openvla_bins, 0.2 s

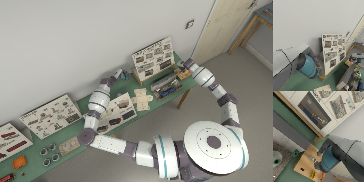R 479 -219 1702, 35 42 84, -44 -72 54, 12, tips 21 35 153, 23 81 155, 8 54 93. L -69 -127 1473, 73 23 64, 10 90 -43, 0, tips 22 -44 153, 24 -72 155, 9 -55 93. Base. Camera 2392, -4 -43 -90

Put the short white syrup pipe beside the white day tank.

129 132 136 128 129 130 28 128 128 128 128 128 128 128 128 128 128 128 128 128 128 128 0 128 128 128 128 128 128 128 128 128 128 128 128
